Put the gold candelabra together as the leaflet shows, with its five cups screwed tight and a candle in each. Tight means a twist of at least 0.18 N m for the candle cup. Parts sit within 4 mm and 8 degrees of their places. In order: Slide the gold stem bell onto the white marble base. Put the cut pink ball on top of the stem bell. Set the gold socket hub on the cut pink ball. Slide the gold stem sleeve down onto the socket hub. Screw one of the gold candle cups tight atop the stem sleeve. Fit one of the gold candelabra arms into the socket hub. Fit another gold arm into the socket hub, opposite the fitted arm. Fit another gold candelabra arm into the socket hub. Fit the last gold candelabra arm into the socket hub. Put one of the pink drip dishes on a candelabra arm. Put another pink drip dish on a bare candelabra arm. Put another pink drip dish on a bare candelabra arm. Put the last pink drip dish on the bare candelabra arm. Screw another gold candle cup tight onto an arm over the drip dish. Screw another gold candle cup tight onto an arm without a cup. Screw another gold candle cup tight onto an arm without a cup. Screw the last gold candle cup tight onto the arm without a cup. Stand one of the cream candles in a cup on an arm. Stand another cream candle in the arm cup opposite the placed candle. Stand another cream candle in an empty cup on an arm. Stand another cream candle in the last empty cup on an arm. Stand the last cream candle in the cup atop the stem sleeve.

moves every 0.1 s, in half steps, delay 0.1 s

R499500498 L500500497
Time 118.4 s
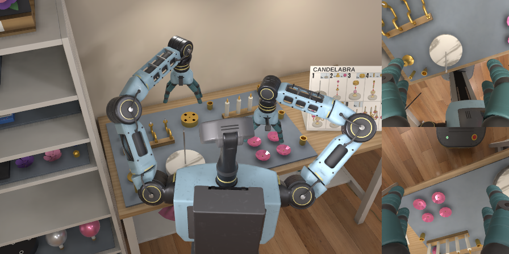C543 R556753510500600500400500506112t519434631i519566631m481566631r481434631e622713475 L482733544500600500600500494112t519566631i519434631m481434631r481566631e437699486

R500494497 L499494498
R500484497e500484500 L499484498e501484502
R500466497e500468500 L499466498e501468502
R499450498e498454501 L500450497e501454502
R499438498e497448502 L500438497e505450504
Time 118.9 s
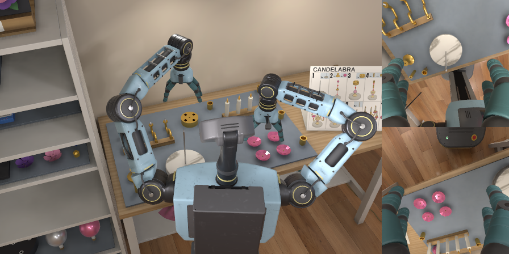C543 R556750510500600500400500506112t519434631i519566631m481566631r481434631e622711475 L482731545500600500600500494112t519566631i519434631m481434631r481566631e437696486

R499440498e498448501 L500440497e504450502
R499444498e498448501 L500444497e504450502
R500450497e500450500 L499450498e501450502
R500450497e500450500 L499450498e501450502
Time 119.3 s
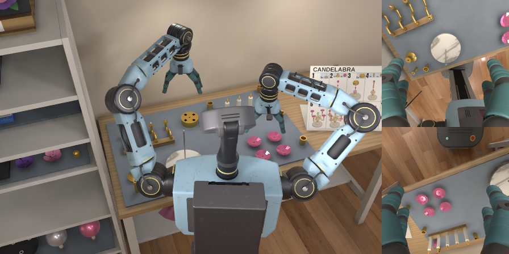C543 R556740510500600500400500506112t519434631i519566631m481566631r481434631e622702475 L482720544500600500600500494112t519566631i519434631m481434631r481566631e438687486

R500450497e501450502 L498450497e501450502
R499450498e500450503 L499450496e501450502
R499450498e500450503 L500450497e500450503
R499458498e501452502 L500458497e497450502
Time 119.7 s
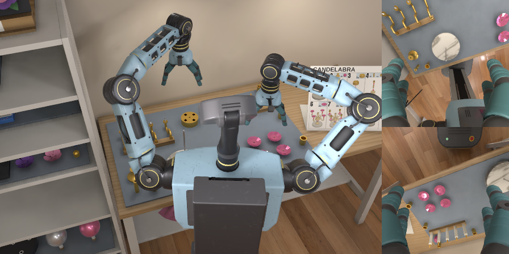C543 R556731510500600500400500506112t519434631i519566631m481566631r481434631e622693475 L482711544500600500600500494112t519566631i519434631m481434631r481566631e438678486

R500470497e501462502 L499470498e496460501
R500486497
hold
hold
